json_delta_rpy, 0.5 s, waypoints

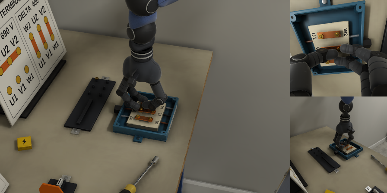R 688 -181 835, 1 -4 -100, 97 26 0, 0, tips 0 -12 160, 15 12 162, -15 0 156. Base. Camera -25 680 1718, 50 -62 -60, -77 -64 2

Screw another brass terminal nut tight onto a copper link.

{"arm": {"position": {"x": -1.7, "y": 1.1, "z": -1.5}, "rotation": {"roll": -0.3, "pitch": 0.0, "yaw": -13.6}, "thumb": {"thumb_x": 0.0, "thumb_y": 15.0, "thumb_z": -10.6}, "index": {"index_x": 0.0, "index_y": -18.4, "index_z": -10.4}, "middle": {"middle_x": 0.0, "middle_y": -3.6, "middle_z": -2.4}}, "base": {"forward": -0.1, "left": 0.1, "turn_left": 0.0}}
